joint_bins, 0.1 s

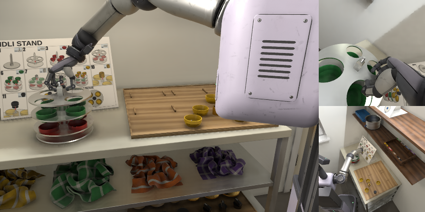R joints 111 10 -17 53 63 -57 -77, 636 -211 127, -13 24 -96, 85 53 2, 15, tips 14 19 92, 14 57 93, 5 37 54, -8 32 84. Torso joints 796. Base. Camera 91 471 384, 28 -89 -35, -95 -30 0

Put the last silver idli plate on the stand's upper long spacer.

129 128 128 129 128 127 128 84 128 125 128 128 131 128 128 128 130 129 127 118 128 128 128 128
